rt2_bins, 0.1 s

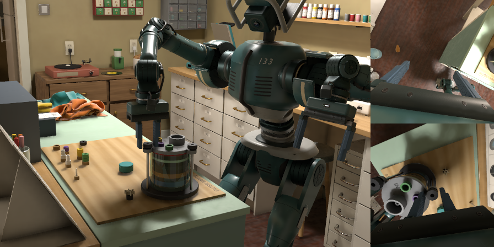R 540 -29 165, 0 0 -100, 94 -34 0, 37. L 359 407 220, 34 0 -94, -1 -100 0, 110. Base. Camera 1332 928 575, -67 -69 -27, -72 70 2

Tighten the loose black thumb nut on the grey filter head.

0 128 128 128 128 128 169 169 128 128 128 128 128 128 0 128 128 128
